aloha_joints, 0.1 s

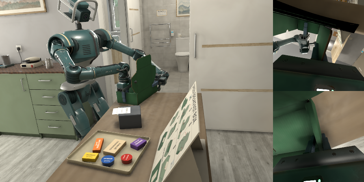R joints 64 31 -79 96 69 -89 62, 451 -111 27, -1 2 -100, 0 -100 -2, 22. L joints 58 32 -85 49 -7 72 -117, 539 99 69, 0 -100 -5, 100 0 -1, 3. Torso joints 429. Base. Camera 1205 -1227 522, -49 81 -31, 87 50 -6
[1.009, 0.553, -1.489, 0.851, -0.114, 1.252, -2.050, 0.02, 1.112, 0.544, -1.374, 1.667, 1.202, -1.547, 1.082, 0.20, 0.429, 0.000, 0.000, 0.000]

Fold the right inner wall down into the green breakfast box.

[1.016, 0.553, -1.493, 0.851, -0.120, 1.251, -2.045, 0.00, 1.106, 0.541, -1.388, 1.654, 1.187, -1.551, 1.081, 0.07, 0.428, 0.000, 0.000, 0.000]
